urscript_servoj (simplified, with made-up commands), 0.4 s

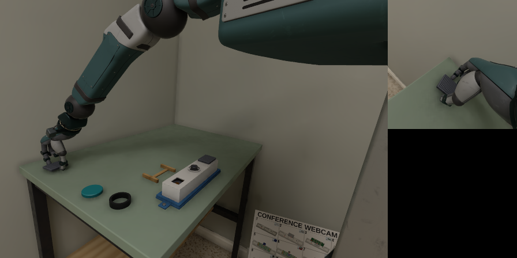R joints -35 102 36 6 1, 627 422 815, 0 1 -100, 82 57 0, 32, tips 16 14 124, 15 79 125, 6 44 73. Torso joints 880. Base. Camera -107 387 1133, 79 -55 -26, -55 -83 8
servoj([-0.6169, 1.7744, 0.6210, 0.1002, 0.0118])
rq_move(170)
set_thumb([0.016, 0.014, 0.124])
set_index([0.015, 0.079, 0.125])
set_middle([0.006, 0.044, 0.073])
set_torso([0.880])
set_base([0.000, 0.000, 0.0000])

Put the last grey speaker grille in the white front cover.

servoj([-0.6158, 1.7796, 0.6103, 0.1057, 0.0110])
rq_move(189)
set_thumb([0.016, 0.019, 0.124])
set_index([0.015, 0.074, 0.125])
set_middle([0.006, 0.044, 0.074])
set_base([0.000, 0.000, 0.0002])
